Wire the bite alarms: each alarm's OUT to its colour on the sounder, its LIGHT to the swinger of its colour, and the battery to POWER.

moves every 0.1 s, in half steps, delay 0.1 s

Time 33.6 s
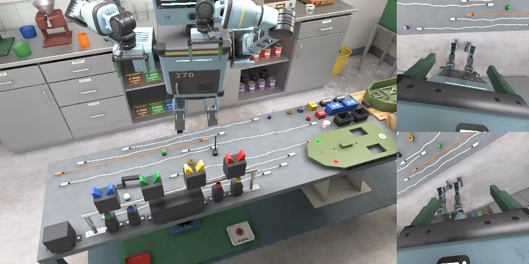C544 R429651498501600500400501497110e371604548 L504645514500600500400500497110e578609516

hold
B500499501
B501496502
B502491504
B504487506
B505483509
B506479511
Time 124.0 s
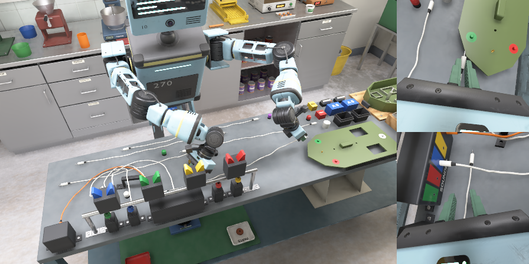C544 R484727418451579463440500580030e441665465 L614723474558579519531500405009e592652533

L556500558
L551500553e524514559
L541500544e519516549
L527502529e511512533
L511500512501500498500
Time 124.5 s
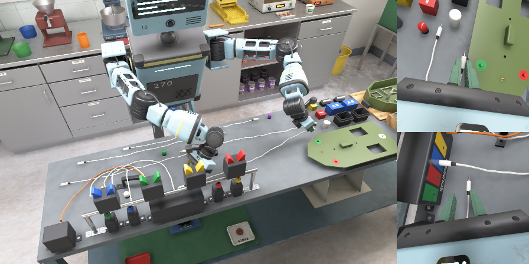C544 R484727418451579463440500580030e441665465 L627724488558579519531500405009e599655549

hold
hold
hold
hold
R488512498500488500497
R475524499500476500495
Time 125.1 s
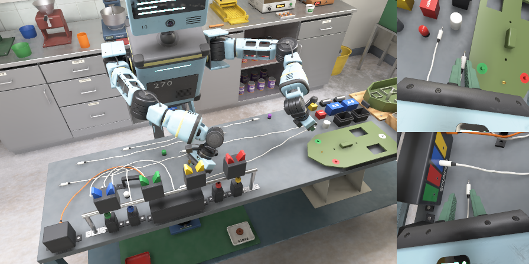C544 R484727418451579463440500580030e441665465 L628724489559579519531500405009e600655551

R471528498500478500500 L500498500
R482526499500484500500
R492526500
R498524501
R500514500
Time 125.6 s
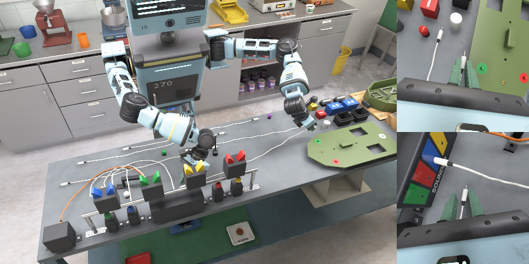C544 R479733417457579456428500570025e432665460 L628723489559579519531500405009e600655551

hold
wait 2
R499502498
R497502495501500498475
hold
hold
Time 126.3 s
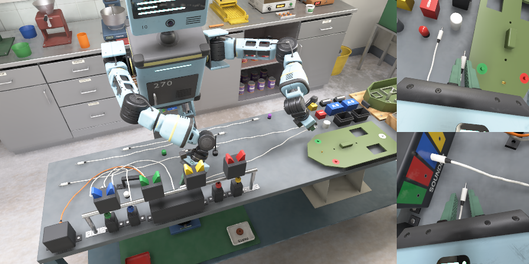C544 R479735417457579456428500570018e432666460 L628723489559579519531500405009e600655551

hold
R498498499 L500498500
R501474498 L500480500500502500500
R501442498 L498460499500506500500
R502414501 L498442499500508500500
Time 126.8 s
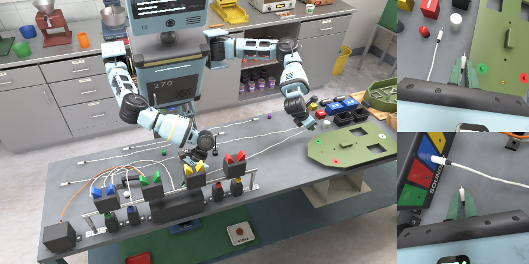C544 R479733417457579456429500570010e431665460 L628722489559579519531500405009e600655551

R501400502 L498432501500508500500
R501392504 L497428503500510500500
R499394510 L496428507500512500500
R498398522 L492426521500514500500
R489404536e484418512 L483424535500516500500
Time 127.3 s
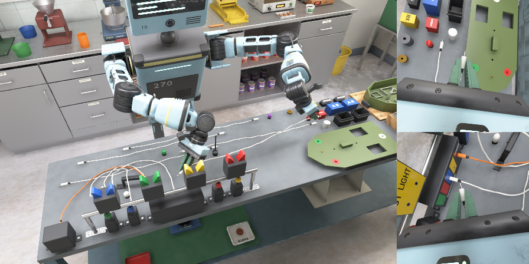C544 R479707418458579456428501570010e428649460 L627704489560579513522500402009e601650558

R471416550e470402518 L467428540500518500500e502494534
R450430556e453402519 L450434535502520501500e501494546
R429446550e432418517 L432446519502520501500
R415450539e415436512 L421448499500518500500
R407454531 L415454485500514500500
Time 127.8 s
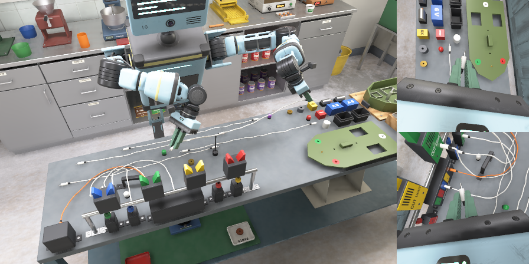C544 R469686430458579455428501569010e417626464 L617686498561579503505500400009e602648570

R405458526 L412458480500514500500
R405462526 L412460480500514500500
R405462526 L412460480500514500500
R403462523502500501500 L408462479502516501500e479454452
R406464520502498501500 L405466476502516501500e475450451
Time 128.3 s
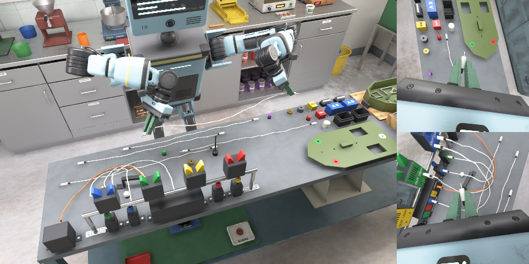C544 R444674438458579455428501569010e391617467 L594674493562579494491499400009e599640561

R414472514502496501500 L400470472500516500500e470452445
R424480511499494502500 L398480472499516502500e466458440
R436488504499490502500 L398488472499518502500e460460438
R444494498500488500500 L396496471500518500500
R452502492502486501500 L395502468500518500500
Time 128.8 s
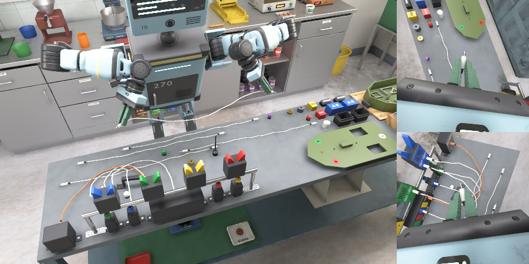C544 R422668442460579453424500565010e367617474 L567668486560579485476500403009e590628546

R457506489500484500500 L397506467502518501500
R462508489500484500500 L397508467502518501500e441474432
R462508489500484500500 L395510468499518502500e434474434
R462508489500482500500 L395508468498518501500e430476440
R464508487500482500500 L397510469500518500500e421466449
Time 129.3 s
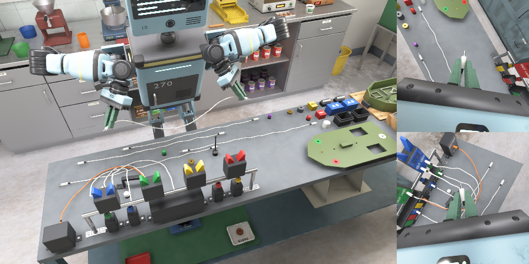C544 R410669439467579448416500554010e352624479 L539669477557579476460500408009e575620527

R474510484500482500500e459544513 L398516463500520500500e420470453
R487510481500478500500e467546505 L402520458500522500500
R507514477500474500500 L409532450500526500500
R527516473498472499500 L417540442499530502500
R549518469498470499500 L428548435499532502500
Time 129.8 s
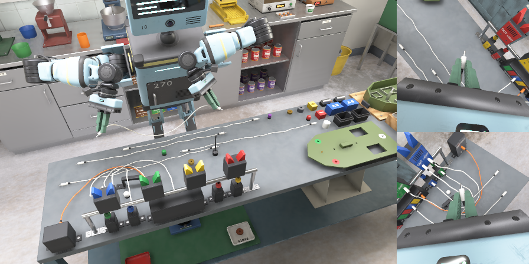C544 R405672434478579443407500536010e342634482 L512674467551578465443501418009e554616513

R564520467500466500500 L435554431499534502500
R575520464500464500500 L440560428500536500500
R580522463500464500500 L445562425498538499500
R582522464500464500500 L447562426498536499500
R581522466501466498500e538498472 L449564426499536502500
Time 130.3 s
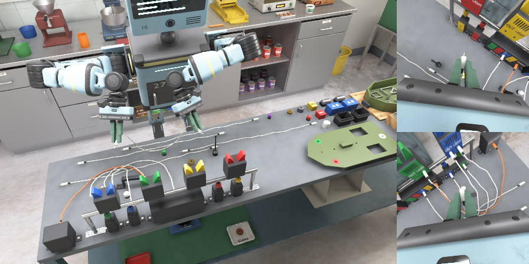C544 R422677425496579438400499506010e349635476 L494689448538579451420501440009e543627501

R575522466499468498500 L458568425500534500500
R564524467498472499500 L470572424498530499500
R550526471500478500500 L484578426498522499500
R538526476500482500500 L498580430498518501500
R527528479500488500500 L510582432499514502500
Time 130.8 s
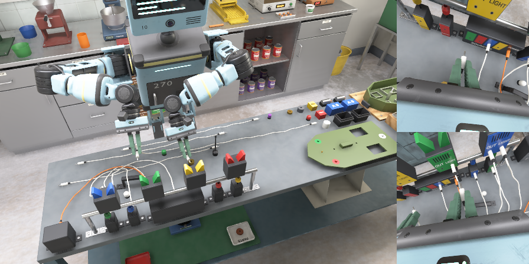C544 R441683416513579440402500479010e359636469 L484707429523579443407501463009e536641494

R518528482500492500500 L518578439500508500500
R512520487501494498500 L519564449498506499500
R509514492 L515548463498504499500
R505506497498498499500 L510524480
hold
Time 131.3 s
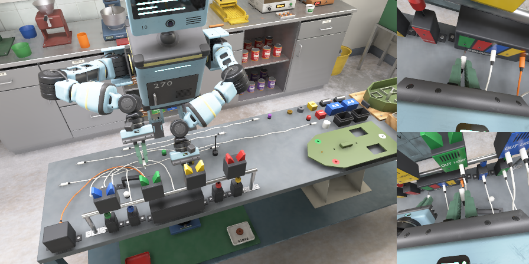C544 R446689412518579441404500472010e362639466 L486726414518579441404500471009e533655491

R500500500
hold
L502500499
L506500493
L508500488502500501500
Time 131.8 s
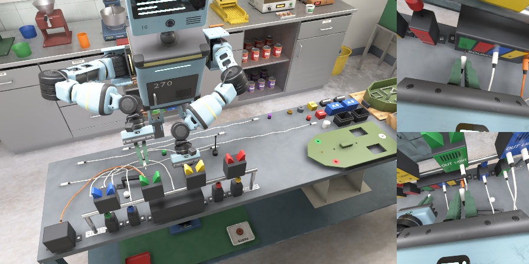C544 R446690412518578440404500471010e362640466 L487727413518579441404500471009e533656491

L507500485
L504500487
L503500489
L505500489
R500500500
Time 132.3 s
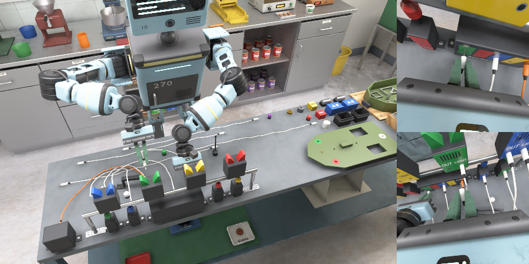C544 R446690412518578440404500471010e362640466 L488727410517580442404500471009e532657491

hold
hold
L505498489
L509498484
L510500480
L511500478
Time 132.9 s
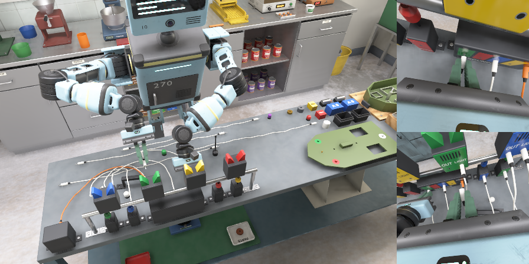C544 R446690412518578440404500471010e362640466 L489727409517580443404500472009e532658491

R501502498502500501500 L514500475
L517500472
L515500477
hold
hold
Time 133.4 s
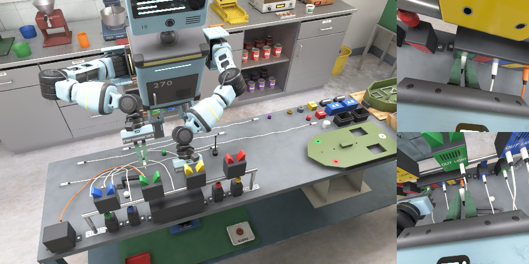C544 R446689412518579441404500471010e362640466 L489727408517581444404500471009e531659490

hold
L507500490
L502500499494500498512
L500500500
hold
hold
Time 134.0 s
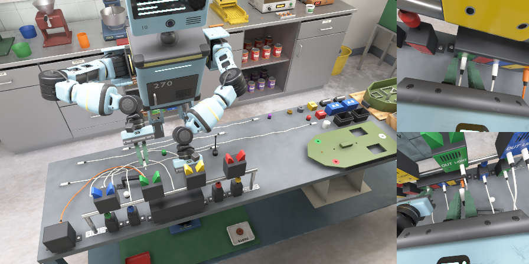C544 R446690411518579441404500471010e362640465 L489727407517580442404500471021e532658490

L499496504
R501500498 L495480517
L490460534
R502500499 L485442550
R502502499 L482434559
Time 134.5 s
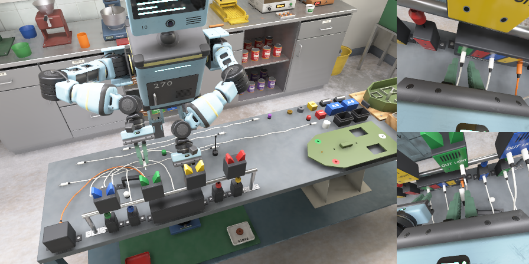C544 R446690411518579441404500471010e362640465 L487721413517579441404500471021e533654491

R505504497 L483428564500498500500
R506504493 L487428565502494501500
R512508489 L494428563502484501500
R518512482 L502432557500476500500
R523516480 L512444545501470498500
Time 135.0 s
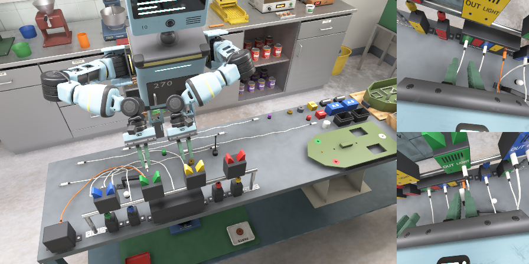C544 R448691410518579441404500471010e364640464 L484702429521579443407500464021e538640495

R523516480e529500488 L519458533500466500503
R523516478 L522466523500464500500
R521514479 L521472521500468500500
R517514484 L516478517500474500500
R512508489 L513482512500480500500
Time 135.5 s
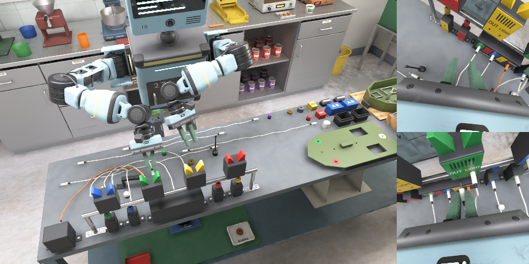C544 R454696404518579441404500471010e371641461 L489692437537579451421499439024e536632497

R506502493
hold
R500500500 L500500500
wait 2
R502500494
R504502487
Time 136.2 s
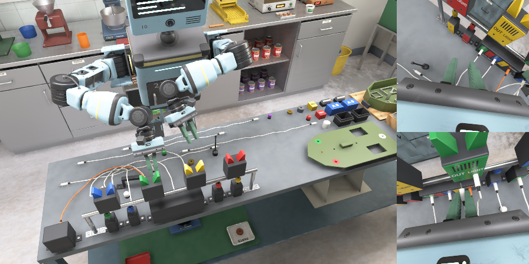C544 R455696403518579441404500471010e373642460 L491690438541579454425500434024e536631497

R505502485
R504500487
R503498489
R503500490
R502500492
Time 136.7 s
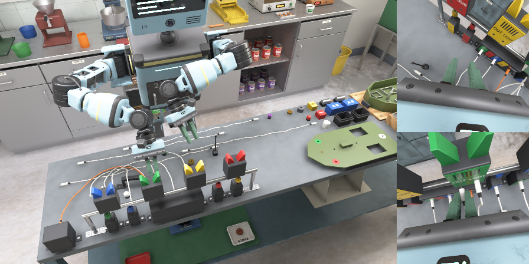C544 R456696400518579441404500471010e375642459 L491690438541579454425500434024e536631497

hold
hold
hold
R502500492
R504500487
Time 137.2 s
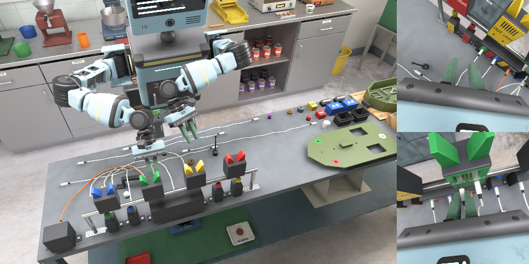C544 R456696399518579441404500471010e375642459 L491690438541579453425500434024e536631497

R505500483
R504500478
R506500475
R506500475
R505498476
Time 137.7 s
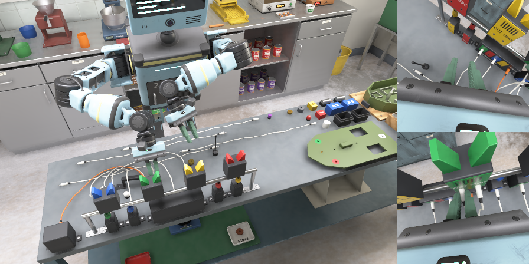C544 R457697397518580443404500471010e377643459 L490690439541579453425500434024e536631497

hold
hold
R502498488
R501500498492500498511
R500500500494500498500
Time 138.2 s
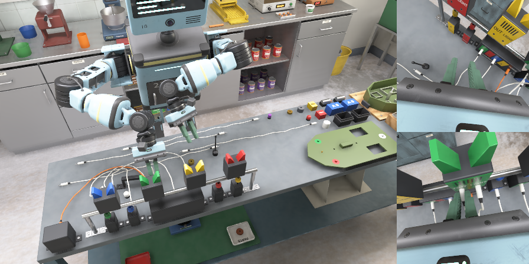C544 R457697397517580443404500471010e377643459 L490690439541579453425500434024e536631497

hold
hold
R498496506 L501500502500498500500
R492482521500502500500 L506502508500490500500
R480464540500504500500 L511502518500482500500
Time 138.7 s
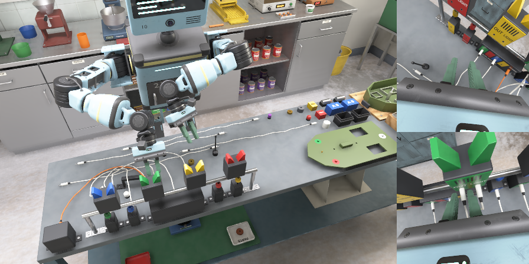C544 R457696398518579441404500471021e376643459 L491690439541579454426500433024e536631497

R456456556500512500500e455470524 L516504530500474500500
R435462562500520500500e447470530 L518508539500468500500
R420480551500528500500 L518512539500466500500
R409500538502534501500 L516514536502470501500
R407512526502538501500 L516516532502474501500e495492503
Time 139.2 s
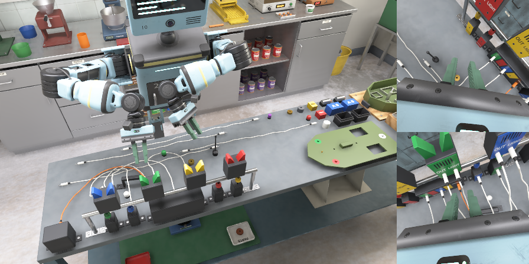C544 R444688411510578438401500484021e364637465 L495692446551579465443499418024e535631497

R406520520502538501500 L514516529500476500500e488478507
R409520519500538500500 L512514529500476500500e488484505
R409520519500538500500 L512514529500476500500e491488503
R409520517501538502500 L514516529500476500500e494484507
R409518517501538502503 L514514529500478500500e494488505
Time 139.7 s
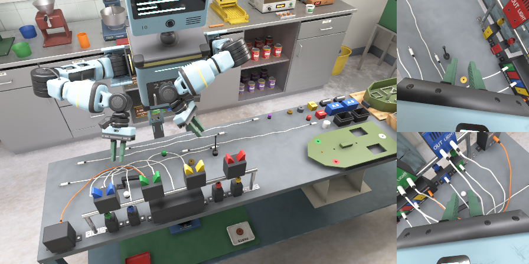C544 R417692417487579440403501523021e352640472 L499696455558579479466499406024e533628498

R411522519500538500500 L514516529502478501500
R409520519500538500500 L514516529502476501500
R409520519500536500500 L514516529500476500500
R411520519502536501500e463516533 L512516529500478500500
R411520519501538502500 L512516529500478500500
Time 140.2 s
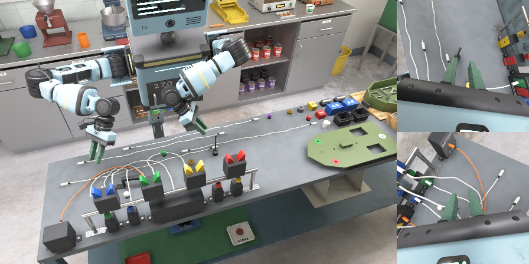C544 R392698422467579448416501554024e341646479 L503700463561579492487500401024e533628498

R413522518499538502500 L514518529500476500500
R416532515500538500500 L513526525500476500500
R420540509500538500500 L512538522502476501500
R428550504500536500500 L514548517500478500500
R435562499499536502500 L514560515500476500500
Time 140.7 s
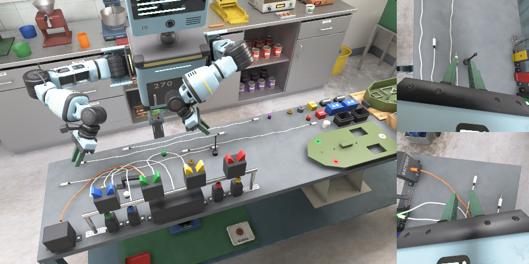C544 R370706425451579463440500580024e333652487 L506707470561579505509500400024e536632497

R443570495499536502500 L514570510500478500500
R448576491500536500500e511510483 L511578505500478500500e496548486
R459568490500530500500 L510568503500482500500e495540488
R469554491500522500500e513506483 L508554502500486500500
R484530497500512500500 L503532503
